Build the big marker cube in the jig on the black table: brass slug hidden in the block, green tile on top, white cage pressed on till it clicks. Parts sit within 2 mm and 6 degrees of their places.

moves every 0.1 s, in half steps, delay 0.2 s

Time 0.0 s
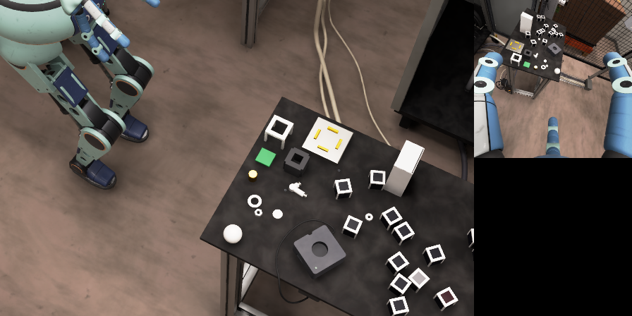C564 R453806463573551455443509418142t500418647i571541647m429541647e410719559

hold
B501498500
B503492500
B505485500
B507478500
B509473500
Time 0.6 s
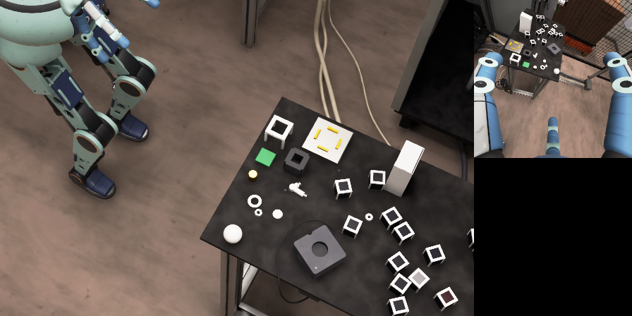C564 R453806462573551454443508418142t500418647i571541647m429541647e410719558

B510469500
B511468500
B511468500
B510470500
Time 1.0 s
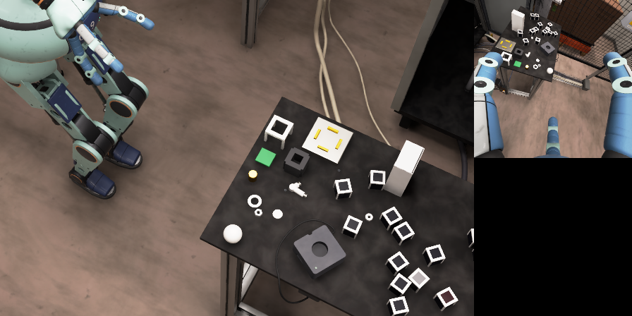C564 R450806449573551455443509418142t500418647i571541647m429541647e408719546

B509474500
B507479500
B505485500
B503493500
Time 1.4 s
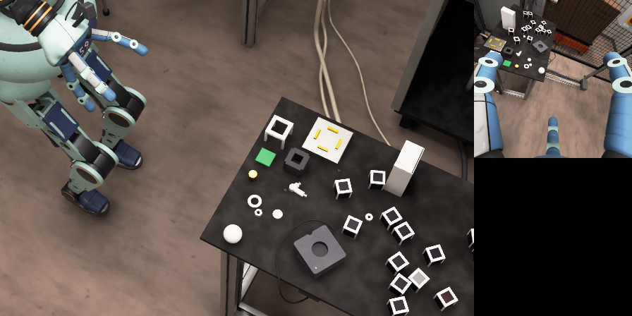C564 R448806435573551455443509418142t500418647i571541647m429541647e406719532

hold
hold
hold
hold
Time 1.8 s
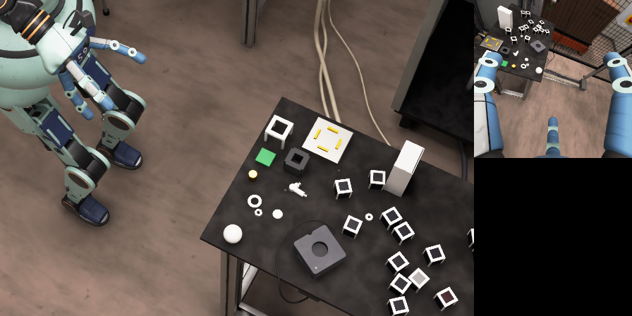C564 R448806432573551455443509418142t500418647i571541647m429541647e405719528

hold
hold
R504502501502500501500t500501500i499500500m501500500
R522516504505498507500t500512500i490494500m510494500
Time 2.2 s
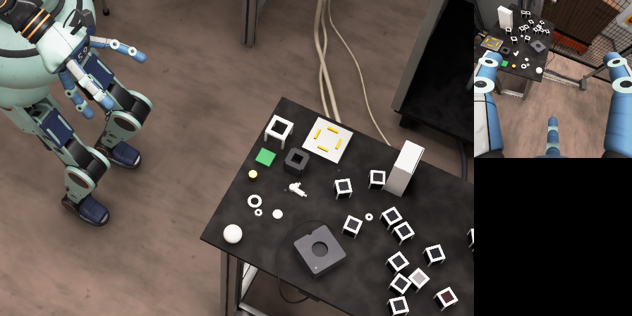C564 R448806432573551455443509418142t500418647i571541647m429541647e406719528

R547532509510498513500
R569544513512498520500t500511499i491495499m509495499
R582554516514498524500t500507499i491495499m509495499
R586558517511500524500t500506500i490495500m510495500
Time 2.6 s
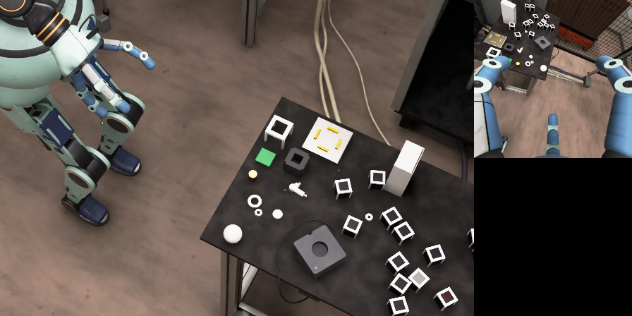C564 R455811434569559458443509418126t500429647i561535647m439535647e404718527

R588560518507502526500t500505500i490494500m510494500
R588560518503506525500t500506500i489494500m511494500
R585558518500506523500t500507500i490494500m510494500
R566546516496506518500t500508500i491495500m509495500
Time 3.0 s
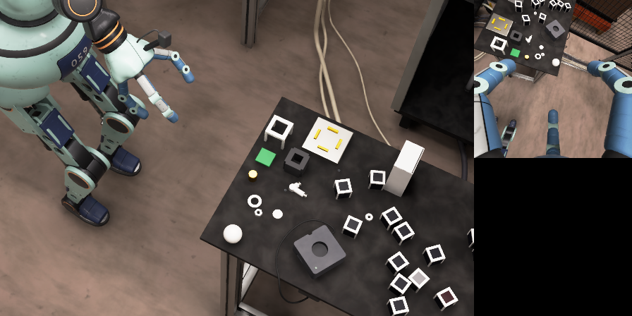C564 R474824437556574463441504419105t500436647i551530647m449530647e404718516

R544532512496506512500t500508500i496497500m504497500
R537524508495504509500t500508500i497498500m503498500
R538524507495504506500t500509500
R542530508494506508500t500501500i492496499m508496499
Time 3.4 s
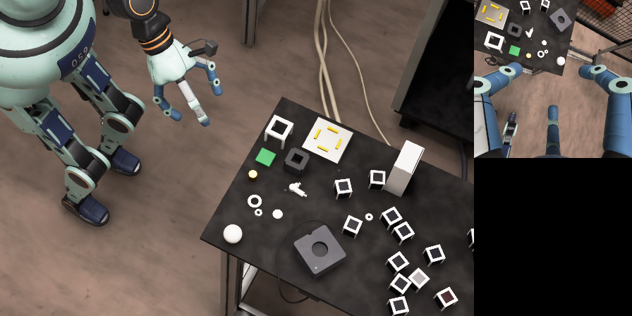C564 R486834440544580459437495422084t500446646i542524647m458524647e414720506

R562546515486508512500t500504500i499500500m501500500
R579560519479512514500t500502500
R588566521475514513500
R585568521470516509500
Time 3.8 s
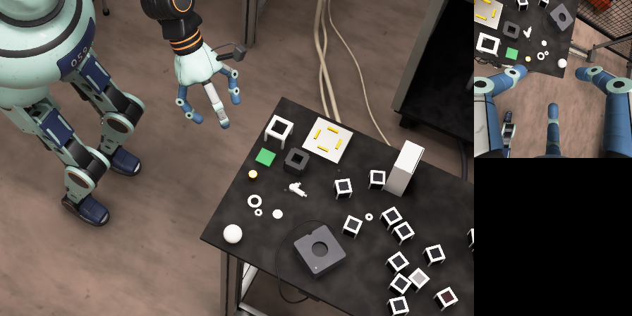C564 R497843442535580451434483427075t500451647i538522646m462522646e425724501

R580566522469516504500i501500500m499500500
R577566522467514500500
R570564517465512496500
R568566517468510493500
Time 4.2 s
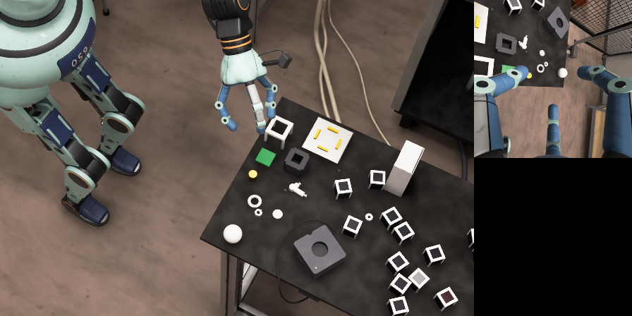C564 R515857446522569431428464441077t500453647i540523647m460523647e452739499

R569570516482504494500
R566568513495496496500
R553554511500494497500
R536540506
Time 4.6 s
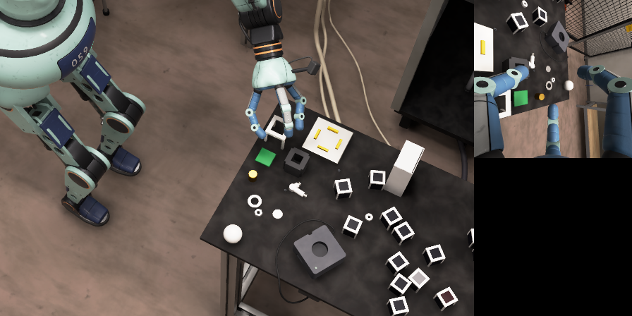C564 R530871449520555419424457452077t500453647i540523647m460523647e472760503

R516520502501498498500
R503506500501498498500
hold
hold
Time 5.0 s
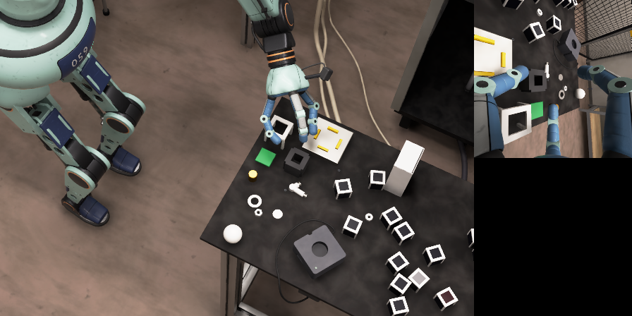C564 R537878450522555419424458450077t500453647i540523647m460523647e478769504

R502518491500498500500
R503536480
R503546470500496500500
R507546468
